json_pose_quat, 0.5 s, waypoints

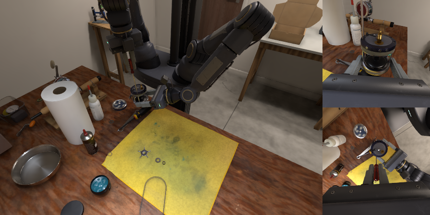R 443 91 249, -3 9 -100, -88 47 7, 11. L 413 99 73, 30 -89 -34, -95 -32 0, 69. Base. Camera 863 514 594, -60 -41 -69, -56 83 0
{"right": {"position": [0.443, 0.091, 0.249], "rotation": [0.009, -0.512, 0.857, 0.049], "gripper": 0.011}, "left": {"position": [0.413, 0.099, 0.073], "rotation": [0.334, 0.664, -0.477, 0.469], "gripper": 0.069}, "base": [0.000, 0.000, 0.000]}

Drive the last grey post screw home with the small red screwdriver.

{"right": {"position": [0.447, 0.092, 0.249], "rotation": [0.036, -0.906, 0.421, 0.033], "gripper": 0.000}, "left": {"position": [0.412, 0.099, 0.073], "rotation": [0.334, 0.664, -0.477, 0.470], "gripper": 0.059}}
